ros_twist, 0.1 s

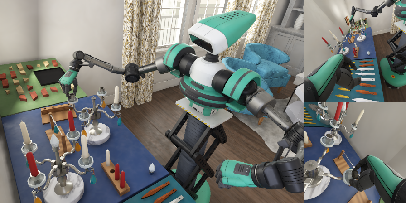R 576 -447 265, -3 3 -100, 91 42 -2, 13, tips 15 27 124, 16 66 125, 7 43 68, -9 40 60, -21 39 54. L 399 421 348, -23 -17 -96, -40 91 -6, 14, tips 16 -26 124, 15 -67 125, 6 -43 74, -10 -40 66, -21 -39 59. Base. Camera 897 590 891, -56 -64 -52, -78 62 9

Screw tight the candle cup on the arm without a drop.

right_twist: {linear: {x: -0.001, y: -0.004, z: -0.001}, angular: {x: -0.09, y: 0.11, z: -1.67}}
right_gripper: {position: 0.000}
right_thumb: {thumb_x: 0.000, thumb_y: 0.000, thumb_z: 0.000}
right_index: {index_x: 0.000, index_y: 0.000, index_z: 0.000}
right_middle: {middle_x: 0.000, middle_y: 0.000, middle_z: 0.000}
right_ring: {ring_x: 0.000, ring_y: 0.000, ring_z: 0.000}
right_little: {little_x: 0.000, little_y: 0.000, little_z: 0.000}
left_twist: {linear: {x: 0.000, y: 0.000, z: 0.000}, angular: {x: 0.00, y: 0.00, z: 0.00}}
left_gripper: {position: 0.013}
left_thumb: {thumb_x: 0.000, thumb_y: 0.000, thumb_z: 0.000}
left_index: {index_x: 0.000, index_y: 0.000, index_z: 0.000}
left_middle: {middle_x: 0.000, middle_y: 0.000, middle_z: 0.000}
left_ring: {ring_x: 0.000, ring_y: 0.000, ring_z: 0.000}
left_little: {little_x: 0.000, little_y: 0.000, little_z: 0.000}
cmd_vel: {linear: {x: 0.000, y: 0.000}, angular: {z: 0.00}}
